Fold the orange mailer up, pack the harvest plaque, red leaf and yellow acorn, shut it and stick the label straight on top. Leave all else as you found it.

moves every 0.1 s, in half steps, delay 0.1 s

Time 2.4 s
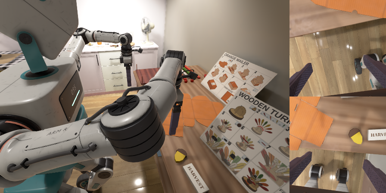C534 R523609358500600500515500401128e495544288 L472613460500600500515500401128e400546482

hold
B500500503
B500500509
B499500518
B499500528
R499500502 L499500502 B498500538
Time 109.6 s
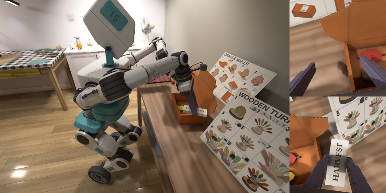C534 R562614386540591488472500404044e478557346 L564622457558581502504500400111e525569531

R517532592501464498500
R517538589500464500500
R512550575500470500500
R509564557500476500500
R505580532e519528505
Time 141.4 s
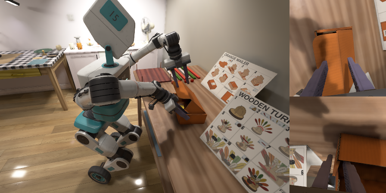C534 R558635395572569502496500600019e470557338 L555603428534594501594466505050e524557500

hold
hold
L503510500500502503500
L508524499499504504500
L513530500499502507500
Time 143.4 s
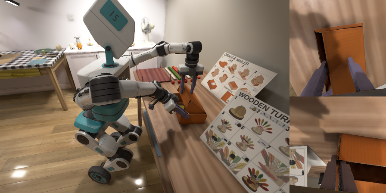C534 R558635395572569502497500600026e470557338 L563617428503600499600497503050e530569494

hold
hold
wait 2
R478478498500502500500e480482500
R456458494e458472492
R456458468500504500500e441484472
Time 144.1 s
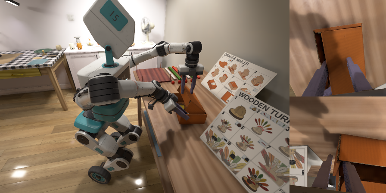C534 R555631395572569502497500600027e465554337 L563617428503600500600497503045e530569495

R468470440e435514450 L498504499501498498500
R480484431e443538440 L494514498501498486500
R491492440 L488526499502500471500
R497498465 L487532500500500464500
R500500487 L489534501500500464500
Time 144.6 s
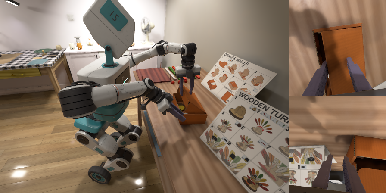C534 R548625380572569501499500600027e451560325 L561620428518598500598482503045e530568500

L490534500501500466500
L493532499502500468500
L494520501501500483500e495490504
L497508500
hold
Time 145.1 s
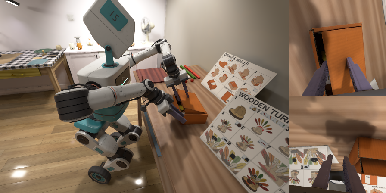C534 R548626380572569501499500600027e451560325 L559627428543590501590457503045e529565503

hold
L498502499499500502528
hold
hold
hold
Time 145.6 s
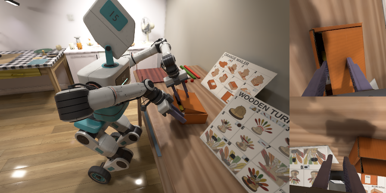C534 R548626380572569501499500600027e451560325 L559627428543590500590457503060e529565503

L500502500
hold
L498506499501500508500
L498504499501502521500
L497502498499504530500
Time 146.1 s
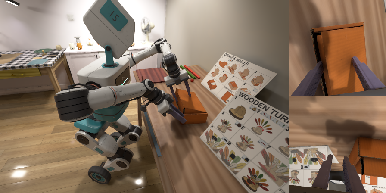C534 R548626380572569501499500600027e451560325 L559627428536593501593464502073e530566502

L495500496500502533500
L494500498500500533500
L494506498499500534500
L496514499498500532500
L496522499500500526500
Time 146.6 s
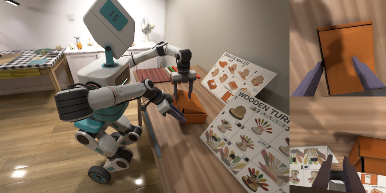C534 R548625380572569501499500600027e451560325 L557627428506600500600494502073e532572499

L497526500501500516500
L500526500
L500520500
hold
hold
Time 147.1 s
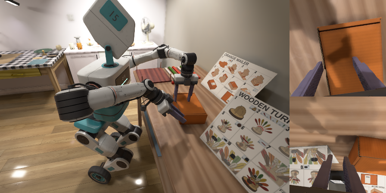C534 R548625380572569501499500600027e451560325 L557631427500600500600500502073e533575498

R503476500 L500484500500500503500
R503450500 L502458504
R500428500 L505434516
R498422499e477474510 L510428533
R500430500 L514430547
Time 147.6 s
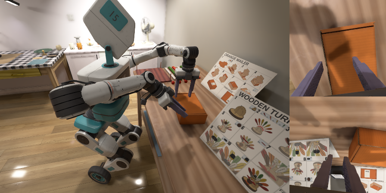C534 R549612380572569501499500600027e447556326 L558619431499600500600501502073e531570499

R499448502 L515438552e485464529
R500472500 L512452547e484462528
L507464533e487474520
L504482518
R502502501
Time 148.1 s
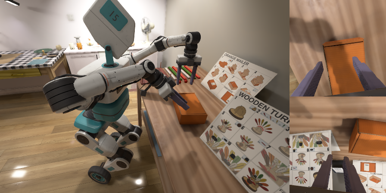C534 R548605380572570501499500600027e446554327 L561607441499600499600501502073e528563505

L500500500
hold
B500500501
B500500511
B500500528
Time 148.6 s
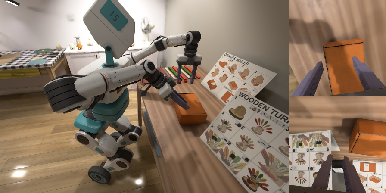C534 R549605381572569502498500600027e447554327 L561607443499600500600501503073e527563506

R500500503 L500500503 B500500545
B500500553
L500500503 B500500550
R500500500 B500500538
B500500520
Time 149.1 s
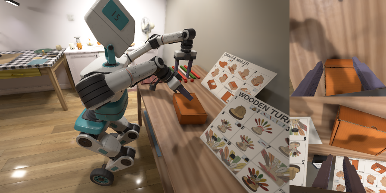C534 R559605402571570514481500598027e468554332 L560607465499600499598501520073e516563522

R500500497 L500500497
hold
L500500497
R500500500
hold
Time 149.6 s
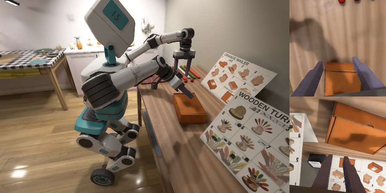C534 R559605403570569514480500598027e469554332 L560607466499600500598501521073e515563522

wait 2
R500506500e500506500 L500506500e500506500
R500520500e500520500 L500520500e500522500
R500538500e500536500 L500538500e500536500
R500548500e501544498 L500548500e500544503
R500550500e503544500 L500550500e502546504
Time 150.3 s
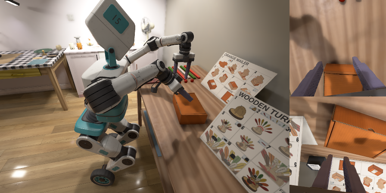C534 R559612403570570514480500598027e469561332 L560615466499600500598501521073e516569522

R500544500e501542498 L500544500e502542501
R500536500e499538502 L500536500e498538499
R500520500e496530502 L500520500e496526495
Le498512496
R500498500 L500498500
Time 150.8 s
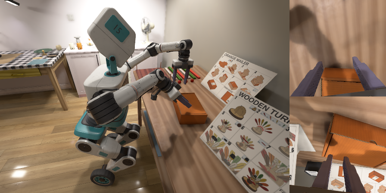C534 R559620403570570514480500598027e469569332 L560622466499600500598501521073e515578522

hold
hold
R506500499498500499503
R528494496488496493500
R555486495477490487500
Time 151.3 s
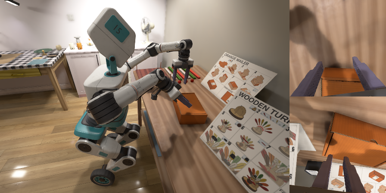C534 R562619403572568513479504598027e470569333 L560622466499600500598501521073e515578522

R571480494471488485500
R575478492469488484500e533484536
R575478492469488484500e530484536
R575478492468486483500e530490533
R573480494468486483500e531496532
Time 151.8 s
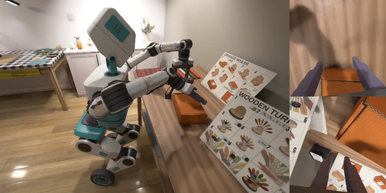C534 R582613401580560503470535589030e479565342 L560622466499600500598501521073e515578522

R572482495469488484500e531498532
R571486494468490485500e530498536
R568488494465490486500e532500537
R563492493464492487500e539514531
R562494495466494489500e541520529
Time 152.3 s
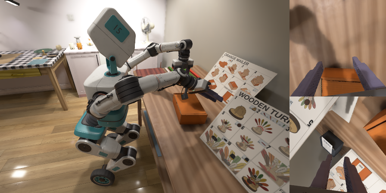C534 R601610400587549495468564570030e488566352 L560622466499600500598501521073e515578522

R561498494465494490500
R561498494465494490500e537520531
R558500494465492490500e537528524
R556506493465494490500
R551510494465496493500
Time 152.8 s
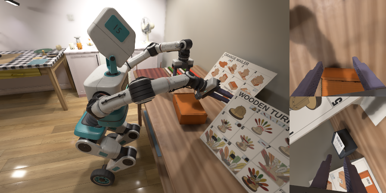C534 R617610398591538485471586542030e498572361 L560622466499600500598501521073e515578522

R546514493464498497500e534532531
R543520490463500499500
R540526488462500501500
R537526491462500501500e528538532
R539528489464500500500e529544531
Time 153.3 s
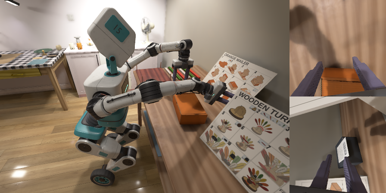C534 R629615396592530474472595509030e507581370 L560622466499600500598501521073e515578522

R540534488466500501500e527542536
R540534488467500500500
R537542488480500500500
R533542490
R521526493
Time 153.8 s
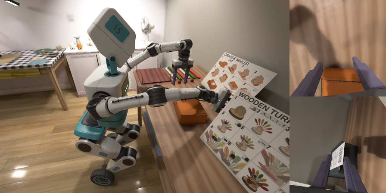C534 R639626392592524468471595488030e513592379 L560622466499600500598501521073e515578522

R507510498
hold
hold
hold
hold
R518504494500502500500
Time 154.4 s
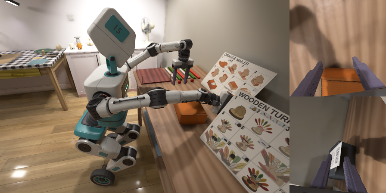C534 R640627392592524468471595488030e513594379 L560622466499600500598501521073e515578522

R535506487501504498500
R536508490
R527504491
R526500492
R525502491
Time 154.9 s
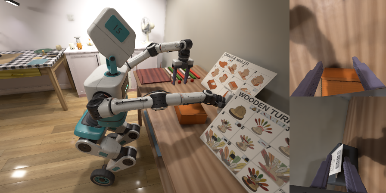C534 R649628389591524467471595489030e516604388 L560622466499600500598501521073e515578522

hold
R502500497
R500498500
hold
R500500500500500500470
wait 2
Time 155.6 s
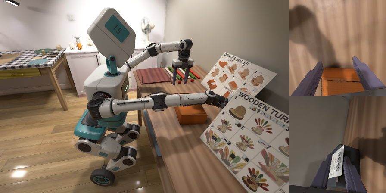C534 R650629388591524467471595489030e516607391 L560622466499600500598501521073e515578522

hold
hold
hold
hold
hold
R500488500
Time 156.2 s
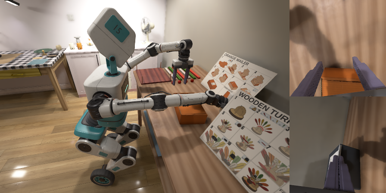C534 R650628388591523467472595489000e516607391 L560622466499600500598501521073e515578522

R497474500
R493460502
R490458503
R485450503
R477444507e491452470
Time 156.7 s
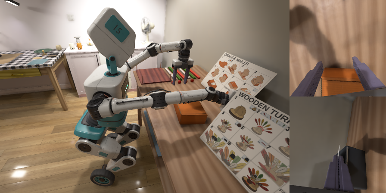C534 R649620389591524467471595489000e515599387 L560622466499600500598501521073e515578522

R457444512500502500500e484444455
R437452512500504500500e475432448
R416460513500506500500
R402466515499506502500
R397470516499506502500
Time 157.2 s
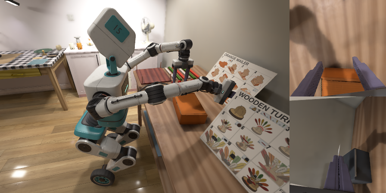C534 R632607392590523464472595490000e508581374 L560622466499600499598501521073e515578522

R395470515502508501500
R397470516502508501500
R395470517500508500500
R395478517499508502500
R396486523500508503500e467458500
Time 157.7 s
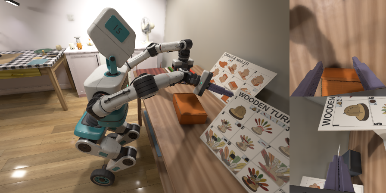C534 R604598397588523459471595491000e497568366 L560622466499600499598501521073e515578522

R398500527502510501500e475464513
R397514534502510501500e484472523
R402530538499510502500
R408540540499512502500
R410548544502512501500e499484563
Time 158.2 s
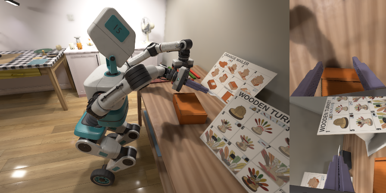C534 R576601405585523453471595493000e493561372 L560622466499600500598501521073e516578522

R412548545502510501500e482470582
R425540541499512502500e473466593
R449534536499514502500e478478594
R490520533502520501500e496500583
R522506524502522501500
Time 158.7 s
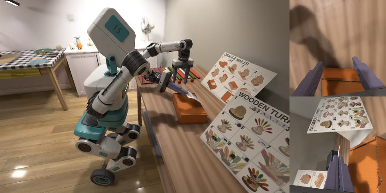C534 R558611416579523444470595496000e489555395 L560622466499600500598501521073e515578522

R523502513500516503500
R509500505
hold
hold
R500510500501496498500 L505498486502516497462
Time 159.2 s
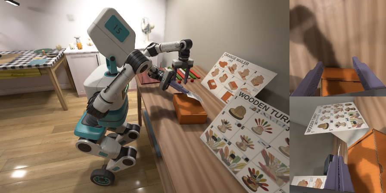C534 R561611419573524436469595500000e491558400 L560622466499600500598501521073e515578522

R497520500 L511496473506530495500
R497526498500496500500 L513498467509536495500
R498526499 L513498467508536493500
R496526499 L513496467506536492500
R490524500 L515496468507536491500
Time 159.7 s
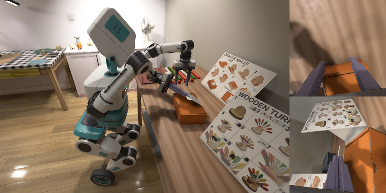C534 R561617419575524438469595499000e493560400 L563622459504600505600496493042e516577511

R489522501 L513496467509536492500
R490524500 L513496467508534493500
R491524498500502500500 L513496467508536493500
R493524499 L515496468508536493500
R493526499 L513496467508536493500
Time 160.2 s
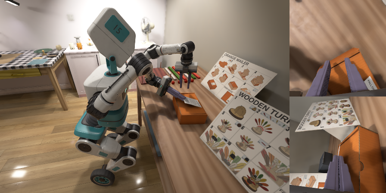C534 R558623419575524438470595499000e495562402 L566621450513599510591492459035e516576501

R494524501 L513496467508536493500
R497514500 L514496465506536492500
L514496465506534492500
L513496467508534493500
L514496465509536492500
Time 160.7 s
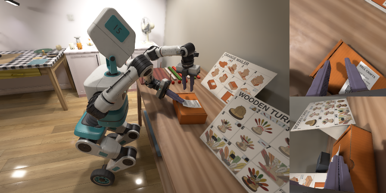C534 R557627419575523438470595499000e496563403 L570620441523597511572491431035e515576493

R500500500 L514496465509536492500
L514494465508536493500
L513494464508536493500
L513496464506536492500
L513496464506536492500
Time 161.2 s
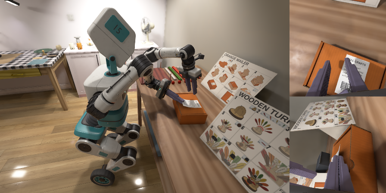C534 R557627419575524438469595499000e496563403 L574618431533594509544493410035e513577486

L514496465508536493500
L514496465508536493500
L513498464508534493500
L510506467506530492500
L508520473505526494500
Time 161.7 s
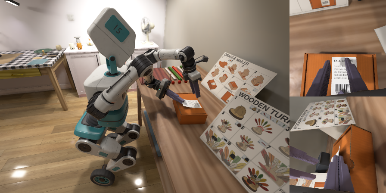C534 R557627419575524438469595499000e496563403 L577617422540591503511498401035e511578480

L507538488
L502552497500504500500
L500544500
L500530500500500500500
L500522500
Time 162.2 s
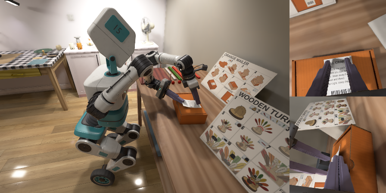C534 R557627419575524438469595499000e496563403 L578628419542591501502500400035e515582484

L500522500
L500514500
hold
hold
R500500500500500500512
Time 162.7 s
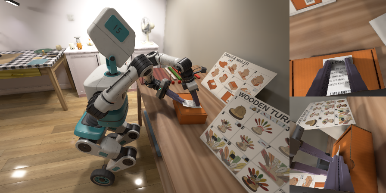C534 R557627419575523438470595499000e496564403 L578630419543590501502500400035e515582484

hold
hold
hold
hold
R500498500
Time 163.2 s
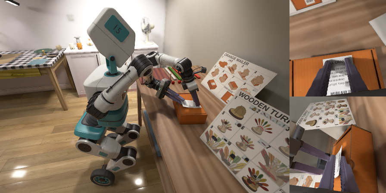C534 R557627419575523438470595499012e496564403 L578630419543590501502500400035e515582484

R502494501
hold
R500498500
R489500507
R481502515
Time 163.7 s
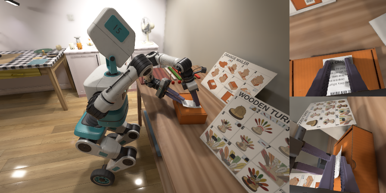C534 R556626419575523438470595499012e495563404 L578630419543590501502500400035e515582484

R474502510
R474498495
R481496460e486478472
R488494425e469460458 L500510500
R491492404e465456440 L500498500
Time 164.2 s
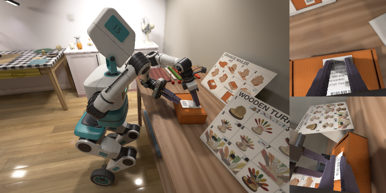C534 R550625412575523438470595499012e491558400 L578630419543590501502500400035e515582484

R490492399e472466425 L497486500
R490492396e474476416 L483478499
R489490400e475482412 L466482499
R489492413e482494415 L463496499
R493496431 L467506500
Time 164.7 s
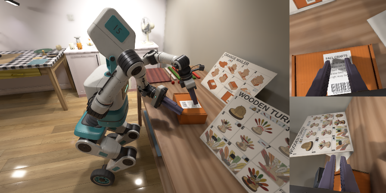C534 R547622386575523438470595499012e484552377 L572626419543590501502500400035e514580486

R495498461 L480514500
L494516501
R500500500 L500520500
L500518500
L500510500
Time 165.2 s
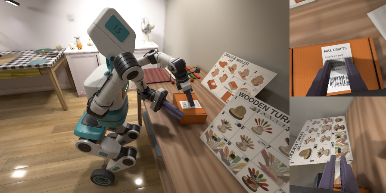C534 R547622381575523438470595499012e483552373 L570630419543590501502500400035e515580488

L500508500
L500496500
L497484500
L480478500
L463482499
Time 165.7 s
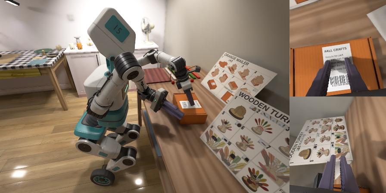C534 R547622381575523438470595499012e483552373 L568627419542591501502500400035e515579488

L457494500
L463506499
L477514500
L493518499
L500520500
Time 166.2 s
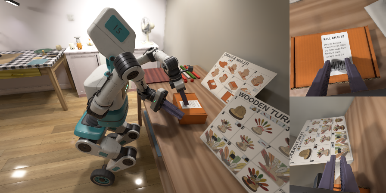C534 R547622381575523438470595499012e483552373 L561629419543590501502500400035e515577491

L500518500
L500510500
L500506500
L500494500
L500482500
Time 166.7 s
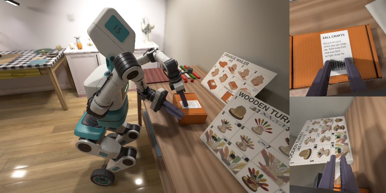C534 R547622381575523438470595499012e483552373 L561630419542591501502500400035e515578491

L500480500
hold
hold
hold
R501472498500500500540 L498478499500500500535
R501448498500500500540 L495454504
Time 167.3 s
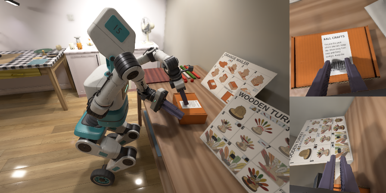C534 R547622381575523438469595499012e481551372 L561627419542591501502500400035e514576490

R498440499500500500540 L479436511
R499450502500500500540 L466432521e478460516
R499470502500500500540 L459430524e476458522
R500490500500500500522 L456434524
L463448522
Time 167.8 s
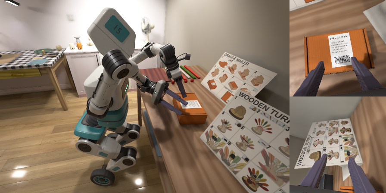C534 R547610381575524438469595500052e474548367 L553609423543591500502499400070e508567494

L472460516
L485478509
R500500500
hold
hold
